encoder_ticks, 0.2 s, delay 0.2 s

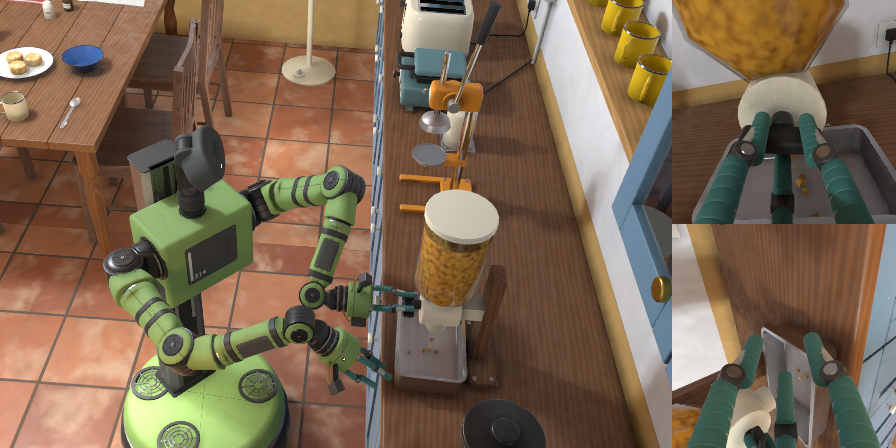R joints 91 11 -61 66 -112 65 71, 684 58 151, 60 52 -60, -7 -72 -69, 41. L joints 130 16 -135 108 -133 105 145, 595 238 178, 71 71 0, 68 -67 30, 29. Torso joints 595. Camera 1272 -708 1501, -51 52 -69, 67 74 6
3079,2168,1355,2796,772,2785,2858,41,3532,2229,507,3272,532,3243,3696,29,595

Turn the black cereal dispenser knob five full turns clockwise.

3079,2169,1355,2796,772,2784,2858,41,3581,2161,426,3264,600,3177,3277,0,595
